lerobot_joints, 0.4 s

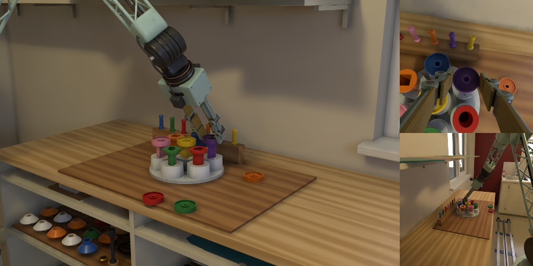R joints 60 29 110 57 37 -106, 566 -606 1017, 57 0 -82, 1 -100 1, 58. Torso joints 43. Base. Camera -573 -1493 1423, 75 61 -27, 63 -78 0
{"j1.pos": 60.5, "j2.pos": 28.8, "j3.pos": 110.0, "j4.pos": 56.5, "j5.pos": 36.5, "j6.pos": -106.4, "grip.pos": 33, "t1.pos": 42.9, "forward.pos": 0.0, "left.pos": 0.0, "turn_left.pos": 0.0}

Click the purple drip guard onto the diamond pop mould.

{"j1.pos": 60.5, "j2.pos": 29.2, "j3.pos": 110.4, "j4.pos": 57.5, "j5.pos": 36.1, "j6.pos": -107.6, "grip.pos": 41, "t1.pos": 42.9, "forward.pos": 0.0, "left.pos": 0.0, "turn_left.pos": 0.0}
